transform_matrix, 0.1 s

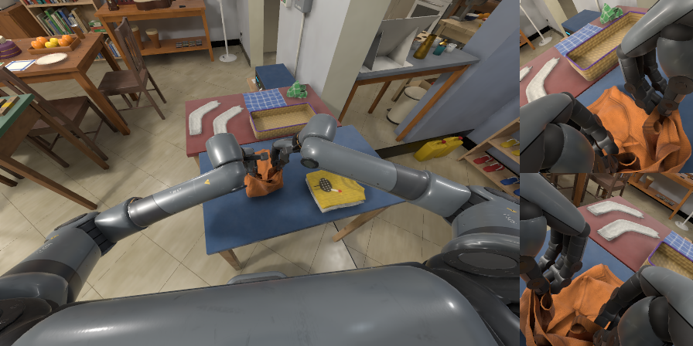R 494 -111 150, -20 15 -97, 92 38 -13, 0, tips 18 41 122, 24 57 124, 6 58 125, -13 52 121. L 475 -20 148, -16 -21 -96, -98 10 14, 0, tips 17 -43 121, 24 -57 124, 6 -54 123, -13 -52 121. Camera 122 -7 649, 57 -6 -82, -10 -99 0
right matrix: -0.347 0.916 -0.201 0.494 0.913 0.379 0.150 -0.111 0.213 -0.132 -0.968 0.150; gripper: 0.000; thumb: 0.018 0.041 0.122; index: 0.024 0.057 0.124; middle: 0.006 0.058 0.125; ring: -0.013 0.052 0.121
left matrix: -0.069 -0.985 -0.159 0.475 -0.972 0.102 -0.212 -0.020 0.225 0.139 -0.964 0.148; gripper: 0.000; thumb: 0.017 -0.043 0.121; index: 0.024 -0.057 0.124; middle: 0.006 -0.054 0.123; ring: -0.013 -0.052 0.121

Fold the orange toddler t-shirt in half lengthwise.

right matrix: -0.346 0.915 -0.206 0.500 0.913 0.379 0.150 -0.110 0.215 -0.137 -0.967 0.152; thumb: 0.019 0.055 0.116; index: 0.023 0.047 0.120; middle: 0.006 0.052 0.122
left matrix: -0.070 -0.985 -0.157 0.481 -0.970 0.104 -0.220 -0.020 0.233 0.137 -0.963 0.150; thumb: 0.019 -0.054 0.116; index: 0.023 -0.047 0.121; middle: 0.006 -0.052 0.122
